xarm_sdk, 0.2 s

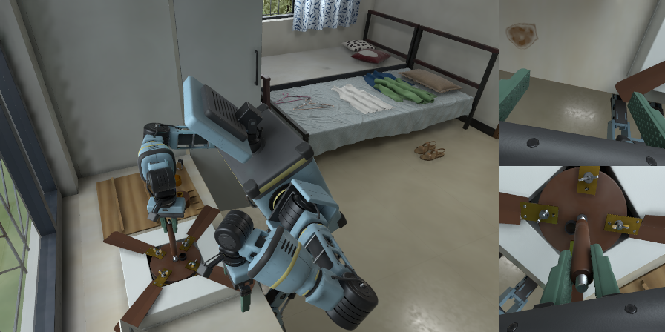R 432 50 233, 0 -1 -100, 91 -41 0, 21. L 334 400 305, -1 0 -100, 0 -100 0, 110. Base. Camera 530 932 1089, -33 -75 -58, -92 40 0
right.set_servo_cartesian([431.7, 50.3, 232.6, 179.8, 0.4, 65.7])
right.set_gripper_position(159)
left.set_servo_cartesian([333.6, 399.6, 305.4, 179.8, 0.3, 0.0])
left.set_gripper_position(850)
base.move(0.0, 0.0, 0.0)

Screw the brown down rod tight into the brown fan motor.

right.set_servo_cartesian([431.7, 50.3, 230.6, 179.7, 0.4, 65.6])
right.set_gripper_position(71)
left.set_servo_cartesian([333.5, 399.6, 305.4, 179.8, 0.3, 0.0])
